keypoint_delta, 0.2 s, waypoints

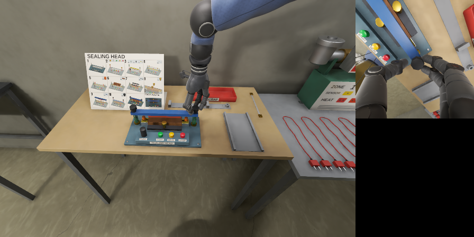R 77 447 537, -1 100 0, 65 0 76, 33, tips 0 -28 177, 15 28 178, -15 28 178. Base. Head -4 43. Camera 573, 0 69 72, 100 0 0

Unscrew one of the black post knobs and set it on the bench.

R499500501492500519511500480t500499500i500499500m500499500 B500500500
